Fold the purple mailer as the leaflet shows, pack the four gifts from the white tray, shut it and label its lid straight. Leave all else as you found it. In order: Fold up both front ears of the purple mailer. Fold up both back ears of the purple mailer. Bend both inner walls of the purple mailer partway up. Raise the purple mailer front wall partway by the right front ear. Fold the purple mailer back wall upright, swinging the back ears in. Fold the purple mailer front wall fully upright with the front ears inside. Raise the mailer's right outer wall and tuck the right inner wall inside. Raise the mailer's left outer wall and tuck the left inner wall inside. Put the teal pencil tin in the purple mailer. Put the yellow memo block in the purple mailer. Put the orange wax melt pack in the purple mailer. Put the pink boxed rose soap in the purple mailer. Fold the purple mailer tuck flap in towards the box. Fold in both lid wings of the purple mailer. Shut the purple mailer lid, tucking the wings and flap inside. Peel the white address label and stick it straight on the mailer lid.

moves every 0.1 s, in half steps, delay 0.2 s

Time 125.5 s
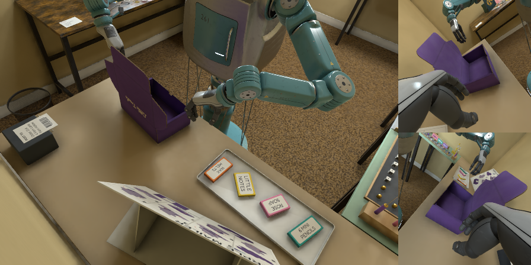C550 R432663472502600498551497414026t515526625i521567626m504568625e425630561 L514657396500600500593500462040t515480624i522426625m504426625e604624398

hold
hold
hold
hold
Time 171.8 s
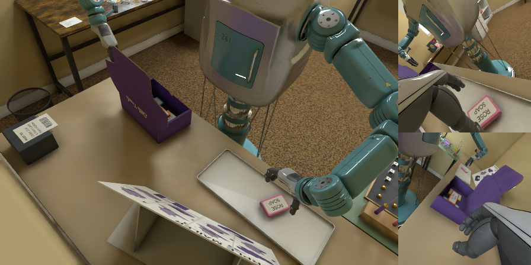C550 R428665475500600500551500414026t515526625i521567626m504568625e447605555 L574679344500600500539501408094t516507624i521399625m504396625e629612365

L500538500t500498500i500502500m500505500
L500532500t500495500i500504500m500501500
L500526500t500499500i500501500m500502500
L500522500t500496500i500503500m500502500
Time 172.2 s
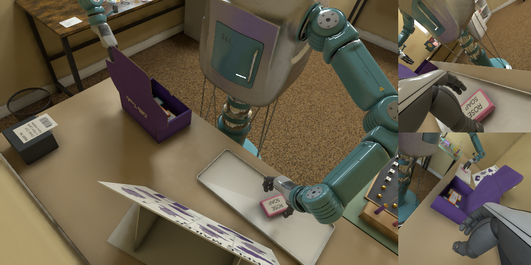C550 R428665475500600500551500414026t515526625i521567626m504568625e447605555 L574689344500600500538500407076t515499625i521409626m504407625e626616365

L500518500t500501500i500499500
hold
L500502500t500501500i500499500
hold
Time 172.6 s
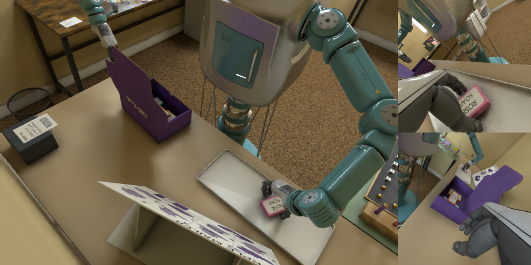C550 R428665475500600500551500414026t515526625i521567626m504568625e447605555 L574693343500600500538500407069t515495625i521411625m504410625e624618365

hold
Lt500496500i500505500m500505500
hold
Lt500496500i500505500m500505500
Lt500496500i500505500m500505500
Lt500496500i500505500m500505500
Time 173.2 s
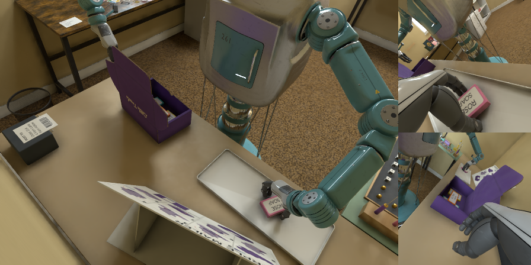C550 R428665475500600500551500414026t515526625i521567626m504568625e447605555 L574694344500600500538500407065t515494625i521414625m504413625e624618365

Li500505500m500505500
Lt500496500i500505500m500505500
Lt500496500i500505500m500505500
Lt500496500i500505500m500505500
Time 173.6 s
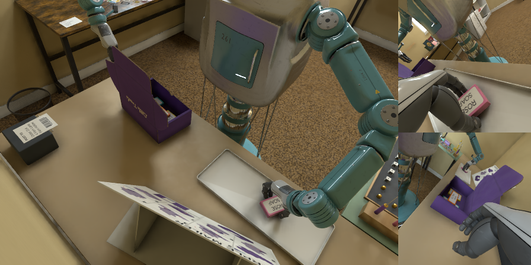C550 R428665475500600500551500414026t515526625i521567626m504568625e447605555 L574694344500600500538500407056t515490625i521419625m504419625e624618365

Lt500501500i500505500m500505500
Lt499500500i500501500m500501500
Lt500494500i500503500
Lt500487498i500505499m500501499
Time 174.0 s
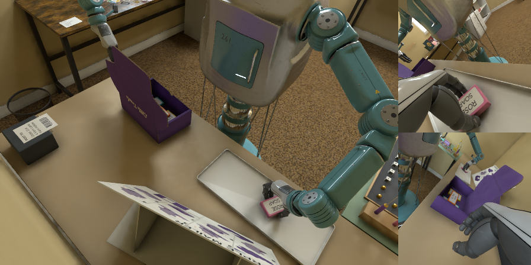C550 R428665475500600500551500414026t515526625i521567626m504568625e447605555 L574694344500600500538500407050t516488625i521423626m504423625e624618365

Lt501484498i500507499m500503499
L500502500t501487498m500504499
Lt501487499i500510499m500507499
hold
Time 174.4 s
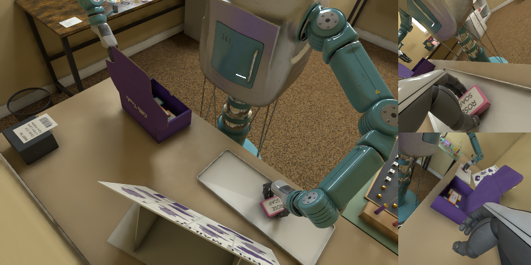C550 R428665475500600500551500414026t515526625i521567626m504568625e447605555 L574694343500600500538500407048t515486624i521423625m504423625e624618365

hold
L500490500t501486498m500505499
L500476500
L500450500500500500500
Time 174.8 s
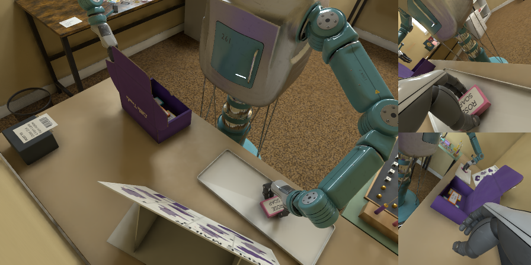C550 R428665475500600500551500414026t515526625i521567626m504568625e447605555 L574694344500600500538500407047t515486625i521424626m504424625e624618365

L498428502
L489416510500498500500
L479414518500496500500
L461428535502494500500
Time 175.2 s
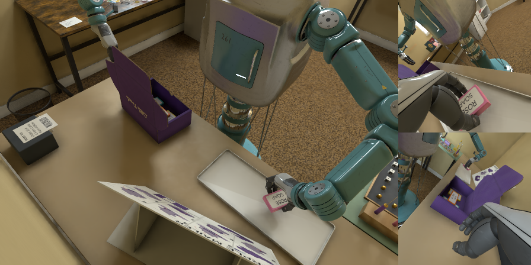C550 R428665475500600500551500414026t515526625i521567626m504568625e447605555 L573682344500600500538500407047t516486624i521424626m504424625e627614365

L444446552502492500500e502482498
L432468564500488500500e493490495
L424484569500488500500e487500494
L423496574502488500500
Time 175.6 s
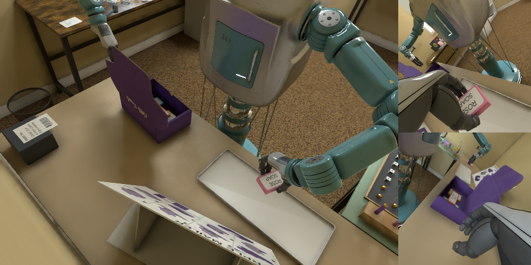C550 R428664475500600500551500414026t515526625i521567626m504568625e447605555 L564668352500600500543499410047t516486624i521424626m504424625e630609365

L421498574502488502500
L421498574500486502500
L423496572500486502500
L423498572500488500500
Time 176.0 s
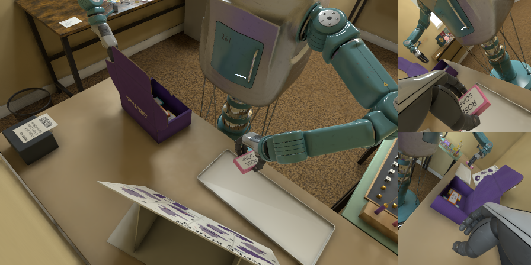C550 R428665475500600500551500414026t515526625i521567626m504568625e447605555 L547667368500600500551500414047t516486624i521424626m504424625e625611363

L421498574502488500500e441514487
L421498574502488502500e435510488
L423496574500486502500e434514493
L423496574500486500500e426518496
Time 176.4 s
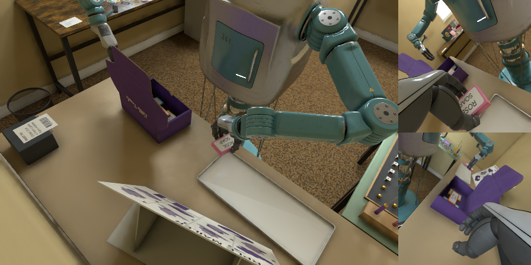C550 R428665475500600500551500414026t515526625i521567626m504568625e447605555 L531667383501600500558500419047t516486624i521424626m504424625e614614361

L421498574500488500500e421516499
L421500572500488502500
L423498572500488502500
L425500571500492500500
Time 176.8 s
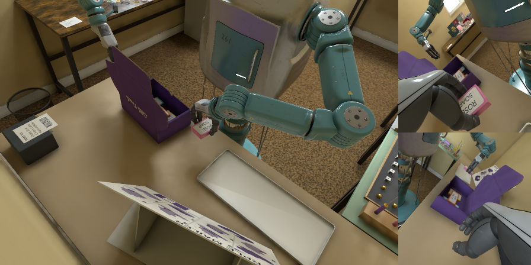C550 R428665475500600500551500414026t515526625i521567626m504568625e447605555 L514666399500600500566500424047t516486624i521424626m504424625e599617360

L427500571500494500500
L428500569
L430502568
L430504566500500502500e417502536
